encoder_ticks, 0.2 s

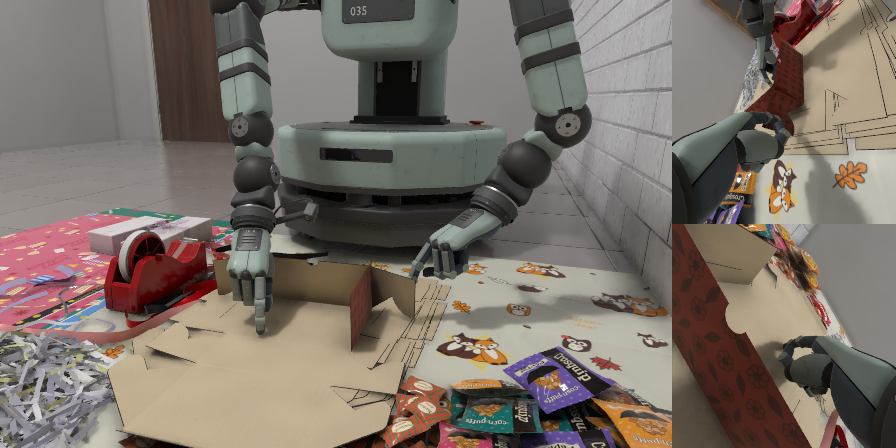R joints 78 -6 15 63 3 21 -21, 536 -52 16, 1 0 -100, 94 33 1, 0, tips 28 66 80, 24 92 102, 5 34 54, -8 32 49. L joints 84 7 -16 87 -53 26 -68, 439 197 49, 10 -1 -99, -63 78 -8, 0, tips 27 -65 79, 24 -92 102, 4 -34 54, -8 -31 49. Torso joints 112. Camera 1061 260 307, -91 -33 -26, -35 94 0
2937,1977,2219,2770,2088,2291,1806,0,28,66,80,24,92,102,5,34,54,-8,32,49,3006,2133,1865,3037,1449,2342,1271,0,27,-65,79,24,-92,102,4,-34,54,-8,-31,49,112

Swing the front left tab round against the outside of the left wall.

2936,1976,2219,2768,2087,2292,1806,0,28,65,80,24,91,102,5,34,54,-8,32,49,2991,2134,1869,3018,1455,2342,1278,0,27,-65,79,25,-92,102,4,-34,54,-8,-31,49,112
